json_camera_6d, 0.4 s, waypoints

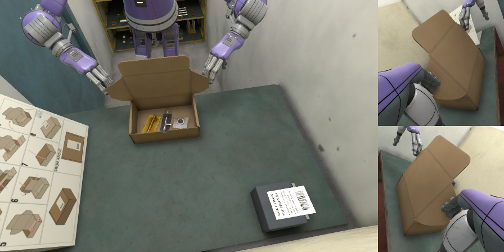R -311 -152 728, 22 61 76, 81 31 -49, 96, tips 15 -12 123, 21 106 124, 5 103 126, -15 103 123. L 94 -198 743, -14 66 74, 68 -48 55, 96, tips 15 12 123, 21 -106 124, 4 -103 126, -15 -104 122. Base. Camera 1557, -3 -53 -85
{"right": {"position": [-0.311, -0.152, 0.728], "rotation": [0.541, -0.724, 0.428, 0.811, 0.313, -0.494], "gripper": 0.096, "thumb": [0.015, -0.012, 0.123], "index": [0.021, 0.106, 0.124], "middle": [0.005, 0.103, 0.126], "ring": [-0.015, 0.103, 0.123]}, "left": {"position": [0.094, -0.198, 0.743], "rotation": [-0.716, -0.583, 0.383, 0.684, -0.476, 0.553], "gripper": 0.096, "thumb": [0.015, 0.012, 0.123], "index": [0.021, -0.106, 0.124], "middle": [0.004, -0.103, 0.126], "ring": [-0.015, -0.104, 0.122]}, "base": [0.000, 0.000, 0.000]}

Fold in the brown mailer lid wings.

{"right": {"position": [-0.293, -0.120, 0.708], "rotation": [0.283, -0.817, 0.502, 0.924, 0.092, -0.371], "gripper": 0.096, "thumb": [0.015, -0.012, 0.123], "index": [0.021, 0.105, 0.124], "middle": [0.004, 0.109, 0.124], "ring": [-0.012, 0.108, 0.121]}, "left": {"position": [0.086, -0.162, 0.723], "rotation": [-0.493, -0.733, 0.470, 0.850, -0.290, 0.439], "gripper": 0.096, "thumb": [0.015, 0.012, 0.122], "index": [0.021, -0.106, 0.124], "middle": [0.003, -0.109, 0.125], "ring": [-0.011, -0.108, 0.121]}, "base": [0.000, 0.000, 0.000]}
